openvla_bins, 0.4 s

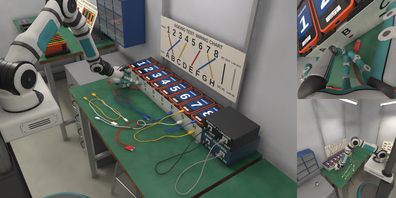R -116 -104 1605, 64 32 70, -56 82 14, 6, tips 0 -11 147, 112 -36 130, 8 8 147, -7 8 146, -111 -36 130. Base. Camera 861, -1 -82 -57

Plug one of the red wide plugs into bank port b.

126 126 130 128 128 128 23 128 126 127 128 128 128 129 131 128 126 131 128 128 128 128 128 128 128
